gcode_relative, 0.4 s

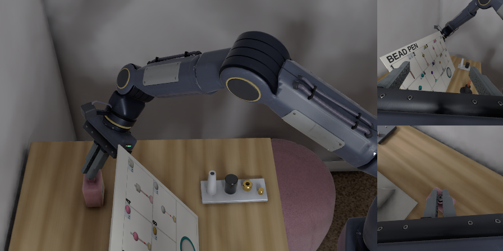R 610 -426 103, 54 37 -76, 57 -82 0, 8. L 408 92 292, 26 -96 -13, -97 -26 0, 110. Camera 485 271 1046, -8 -64 -76, -99 12 0

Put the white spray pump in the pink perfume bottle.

T1 G91 G1 X0.2 Y-0.1 Z-2.6 A-0.1 B0.6 C0.0 S19.7
